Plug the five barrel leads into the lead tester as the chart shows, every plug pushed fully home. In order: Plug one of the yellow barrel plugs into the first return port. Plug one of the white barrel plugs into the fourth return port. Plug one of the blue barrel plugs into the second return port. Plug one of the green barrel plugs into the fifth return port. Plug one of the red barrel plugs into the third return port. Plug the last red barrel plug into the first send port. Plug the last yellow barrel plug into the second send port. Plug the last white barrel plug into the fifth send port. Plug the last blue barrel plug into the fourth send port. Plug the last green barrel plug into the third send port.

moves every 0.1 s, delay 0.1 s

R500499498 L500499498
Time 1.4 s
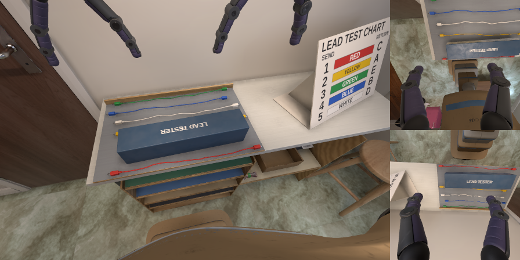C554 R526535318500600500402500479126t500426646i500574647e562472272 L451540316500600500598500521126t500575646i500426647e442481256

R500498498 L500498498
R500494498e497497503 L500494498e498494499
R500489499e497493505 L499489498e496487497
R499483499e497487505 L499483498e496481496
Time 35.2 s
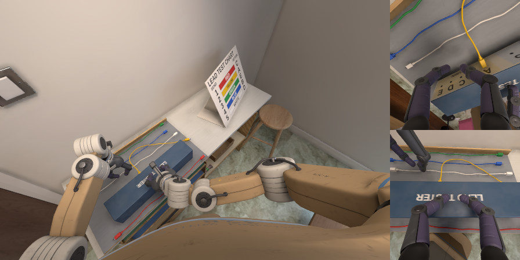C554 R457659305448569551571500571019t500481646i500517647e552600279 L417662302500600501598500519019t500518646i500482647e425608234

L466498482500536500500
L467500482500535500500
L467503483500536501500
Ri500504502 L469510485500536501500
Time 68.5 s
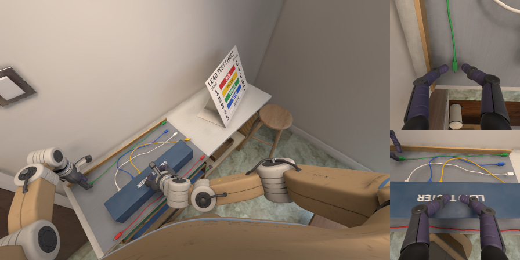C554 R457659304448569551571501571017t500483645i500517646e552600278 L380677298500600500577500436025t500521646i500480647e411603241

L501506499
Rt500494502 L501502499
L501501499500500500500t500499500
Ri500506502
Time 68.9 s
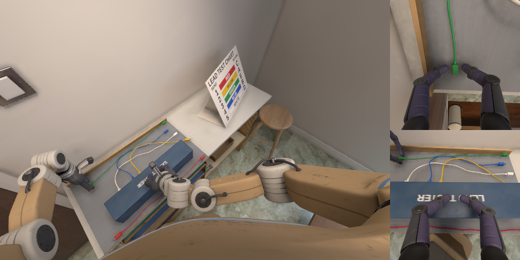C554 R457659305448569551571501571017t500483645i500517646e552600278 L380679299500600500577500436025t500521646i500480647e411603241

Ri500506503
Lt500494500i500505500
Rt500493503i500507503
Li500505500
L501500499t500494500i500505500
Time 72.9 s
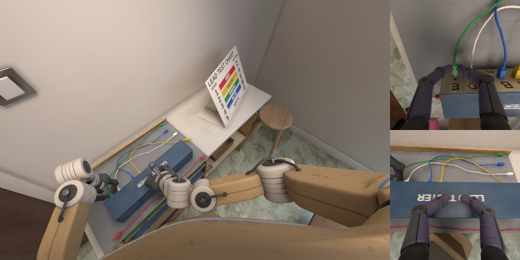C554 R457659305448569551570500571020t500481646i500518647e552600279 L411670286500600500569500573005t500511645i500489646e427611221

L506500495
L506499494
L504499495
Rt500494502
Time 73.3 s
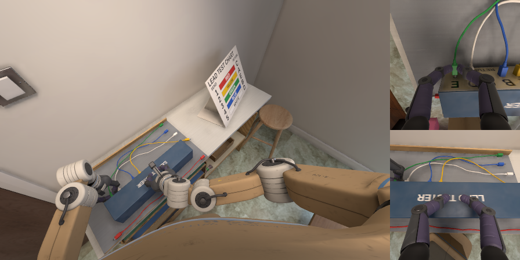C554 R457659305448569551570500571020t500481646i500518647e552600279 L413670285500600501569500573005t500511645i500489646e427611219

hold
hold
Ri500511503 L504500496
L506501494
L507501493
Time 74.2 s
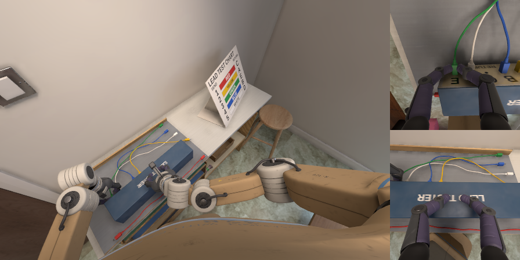C554 R457659304448569551570500571020t500482646i500519647e552600278 L415670283499600501569500573005t500511645i500489646e428611216

hold
R505495501t500492502i500513503 L503500498t500487494i500520490
R506481503 L501500499t500501500i500501500
R511465511t500496500e515494514 L501499499t500502500i500498500
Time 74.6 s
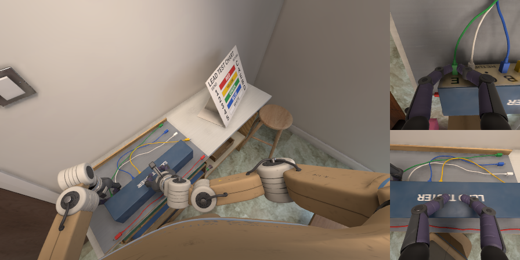C554 R458657304449570551570500571033t500476647i500526649e554600279 L415670283500600501569500573006t500511645i500488646e428611216

R518458517t500503499i500495499e523493516 L500497499t500504500i500497500
R521459522t500505498i500491497 L497487502500501500500t500504500i500496500
R521465521t500504499i500491497 L493475504500504500500
R516476516 L491466500500514500500t500502500
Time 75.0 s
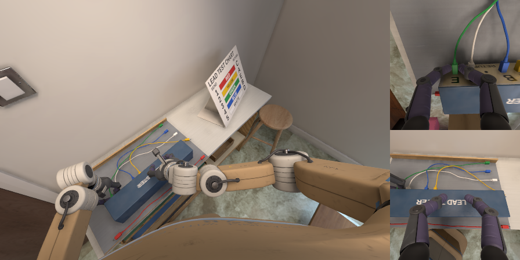C554 R464642312449570550570500571029t500478646i500524648e563598284 L414667284500600500570500572015t500516645i500484646e426611217

R510485510 L493465492500525500500t500502500
R505492504 L502475480500532500500i500499500
Ri500499500 L512488470499535500500
L519496464499537500500i500499500
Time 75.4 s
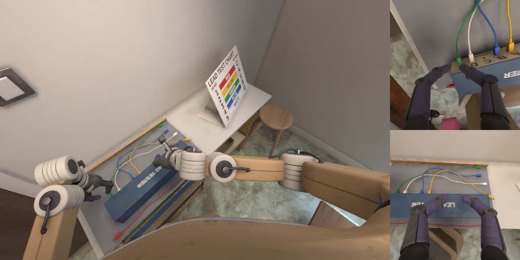C554 R468637315450570550570500571025t500479646i500521646e565599283 L413656279500600501590500543018t500518646i500483647e426611211

L521499463500537500500
L521500463500536500500
L521500464499536500500
L522500462499537500500
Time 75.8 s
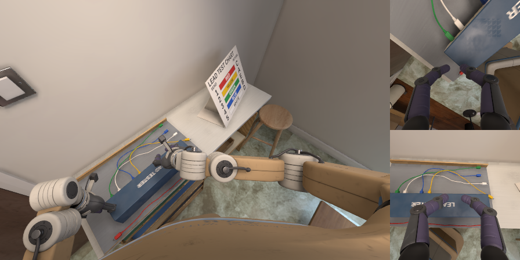C554 R468637316450570551570500571024t500479646i500520646e565599283 L421655264500600501600500492019t500518646i500482647e430609195

L520502464499536499500
L514511469500533499500
L508522477500529500500
L500532488500522500500
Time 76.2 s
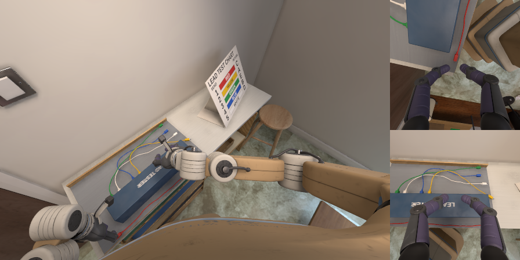C554 R468637316450570551570500571024t500479646i500520646e565599283 L428659251500600500584500445019t500518646i500482647e432604182

L495534497500514500500
L495527503
L496516505500502500500
L498506504
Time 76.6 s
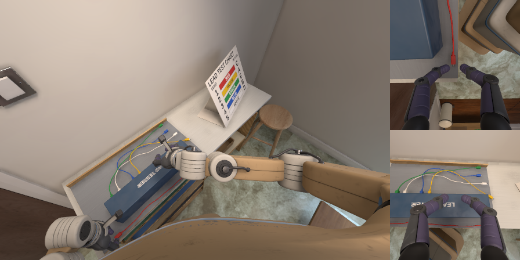C554 R468637316450570551570500571024t500479646i500520646e565599283 L426671250500600500573500432019t500518646i500482647e434605184

hold
hold
L501499499
hold
hold
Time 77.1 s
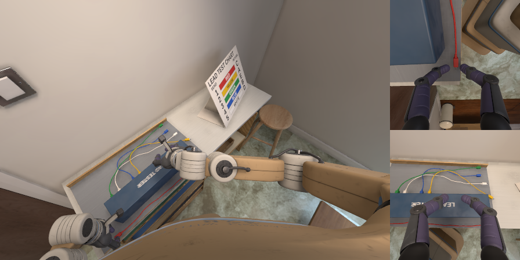C554 R468637316450570551570500571024t500479646i500520646e565599283 L426672251500600500573500431019t500518646i500482647e434605184

L502504499500501500500
L503510499500502500500
L503514500
L502514500
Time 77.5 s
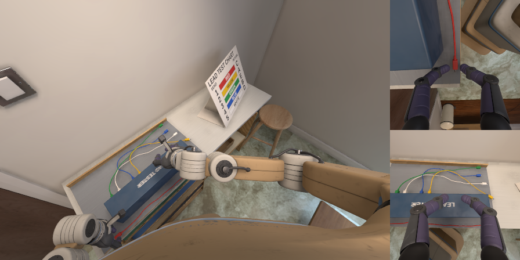C554 R468637316450570551570500571024t500479646i500520646e565599283 L427676251500600500571500430019t500518646i500482647e434605185

L501511499501501500500
L501506499
L501502499
hold
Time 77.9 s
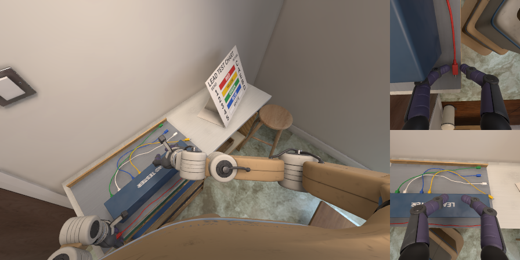C554 R468637316450570551570500571024t500479646i500520646e565599283 L427680251500600501571500430019t500518646i500483646e434605185

hold
Lt500496501i500504501
L501501499
Lt500496500
Lt500494500i500505500
L502501498499500500500t500494500i500505500
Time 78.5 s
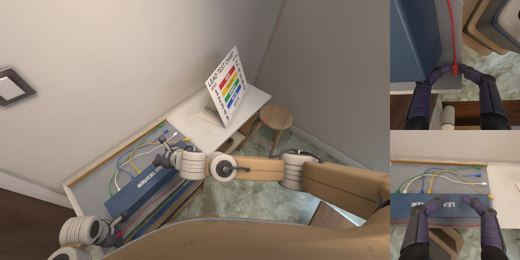C554 R468637316450570551570500571024t500479646i500520646e565599283 L426679252500600501571501430013t500514646i500485647e433605185

Lt500499500i500505500
Lt500494497i500507497
Lt500485492i500521490
Lt500475486i500533481
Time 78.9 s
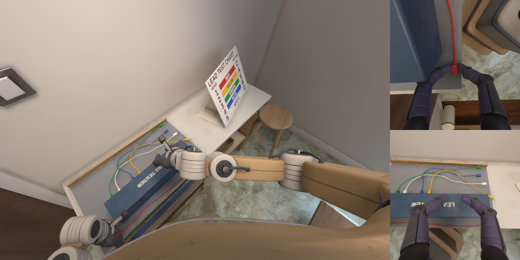C554 R468637316450570551570500571024t500479646i500520646e565599283 L427680251500600500571500430008t500512646i500487646e433605185

Lt500473485i500535479
Lt500474485
hold
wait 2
L500492500
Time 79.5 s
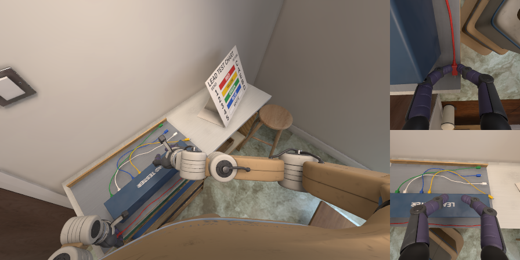C554 R468637316450570551570500571024t500479646i500520646e565599283 L427680251500600500571500430005t500510646i500488645e433606185

L500479500
L501463500
R501498499 L503450501
L506447507500500500500e500503507
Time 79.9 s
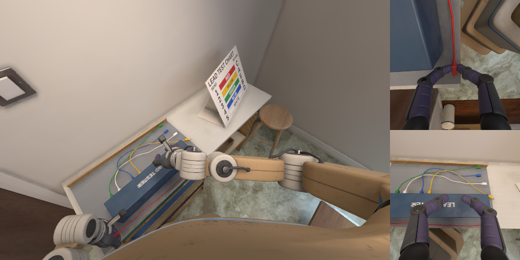C554 R468637316450570551570500571024t500479646i500520646e565599283 L427669251500600500571500430005t500510645i500488645e433605184

L511452518501500500500e500509521
L514460532502498500500
L514470542502496500500
L509478550502491499500
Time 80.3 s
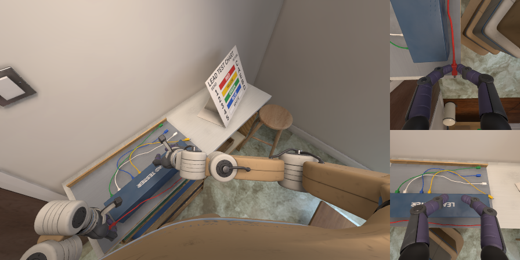C554 R468636316450570551570500571024t500479646i500520646e565599283 L431651261500600503572502431005t500510645i500488645e432609196

L500487554503484499500
L492495553502478499500
L487500551502474499500
R497503496 L484504543500471499500
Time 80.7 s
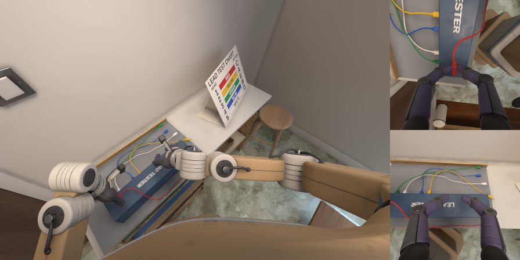C554 R468636315450570551570500571024t500479646i500520646e565599283 L430647283500600505587503450005t500510645i500488645e430611218

R492511490 L481509535499466499500
R486519484 L479512530498463499500
R481526479e479497500 L479514526497462499500
R481529478 L484515520498461499500
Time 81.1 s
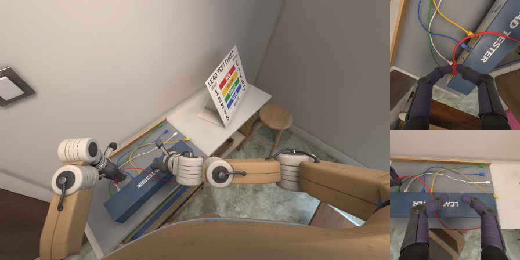C554 R464642311450570550571500571024t500479646i500520646e560598283 L422652297500600502600500496005t500510645i500488645e426608232

R484529482 L492516510499461500500
R490525487 L500516501500462501500
R496517492 L505516497501462501500
R500512496 L508518495501467501500
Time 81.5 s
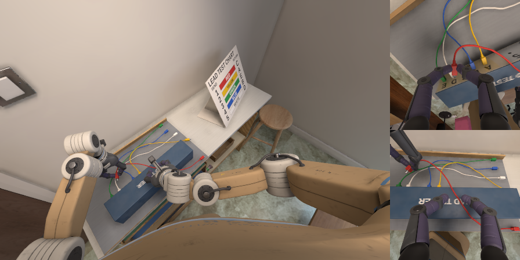C554 R458654305450570551571499571024t500479646i500520646e553599279 L419659301500600500587500549005t500510645i500488645e426608234

R501511498 L510522493501476500500
R501510499 L509521492500487500500
R501510499 L508518492
R501508499 L506510495
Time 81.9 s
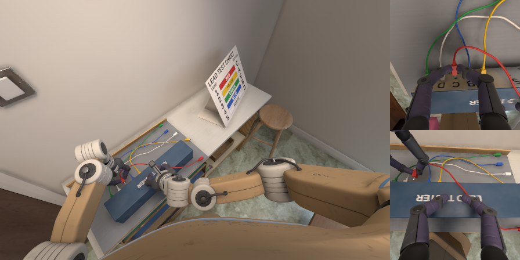C554 R457659305449570551570500571024t500480646i500520646e552600278 L422668299500600500569500573005t500510645i500488645e428608232

hold
L501500499
Rt500499500
Rt500503499i500494498
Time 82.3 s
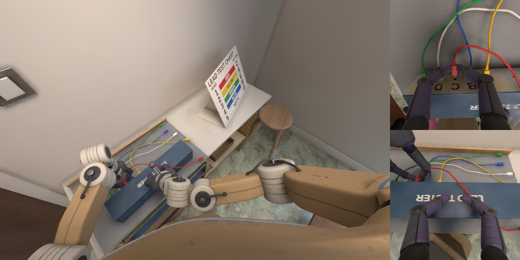C554 R457659305449569551570500571024t500480645i500521646e552600278 L423670298500600500569500573005t500510645i500488645e429609232

Rt500507498i500488497
Rt500511496i500482494
Rt500513496i500482493 L501499499
Rt500495502i500509503 L503499498
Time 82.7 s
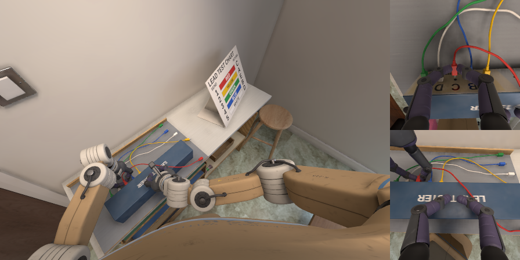C554 R457659304448569550570501571000t500489642i500505641e552600278 L423670298500600500569500573005t500510645i500488645e429609232

Rt500489505 L505499497
Rt500486505 L504499497
Rt500486505i500510503
Rt500485505i500509503
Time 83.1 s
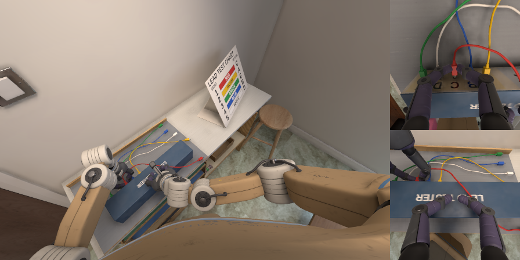C554 R457659305449569551571501571012t500485644i500515644e552600278 L424670298500600500569500572005t500510645i500488645e429609231

R500499499500500500500t500485505i500509503
Rt500485505i500509503
Rt500488503
Rt500493501
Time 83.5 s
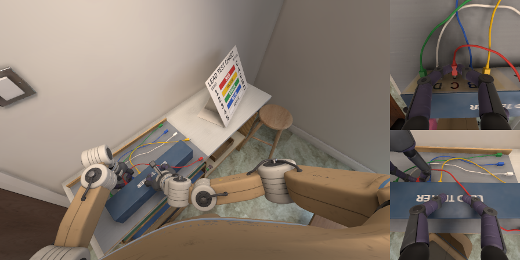C554 R457659305448569550571501571031t500474648i500523647e552600278 L424670298500600500569500572005t500510645i500488645e429609231

Rt500495501i500502501
Rt500498501
R501504499t500500501i500501501
R502508499501500498500t500501500i500500501 L499499500
